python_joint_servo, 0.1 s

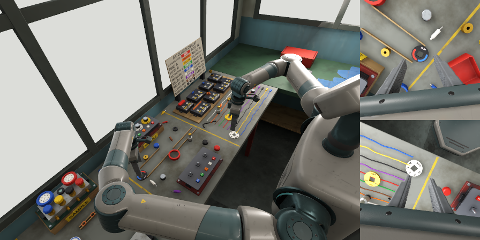R joints 84 63 -85 135 -93 91 -122, 436 -294 104, 0 1 -100, -24 97 1, 44. L joints 94 30 -102 79 -85 80 -86, 706 191 84, 0 0 -100, -70 71 0, 68. Torso joints 714. Camera 166 483 907, 47 -56 -69, -81 -59 -7
right.servo_j([1.464, 1.091, -1.490, 2.352, -1.620, 1.586, -2.122])
right.gripper.move(0.044)
left.servo_j([1.632, 0.515, -1.776, 1.385, -1.489, 1.403, -1.505])
left.gripper.move(0.068)
torso.move(0.714)

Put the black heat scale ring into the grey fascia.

right.servo_j([1.422, 1.146, -1.508, 2.342, -1.668, 1.563, -2.204])
left.servo_j([1.631, 0.514, -1.776, 1.381, -1.489, 1.403, -1.507])
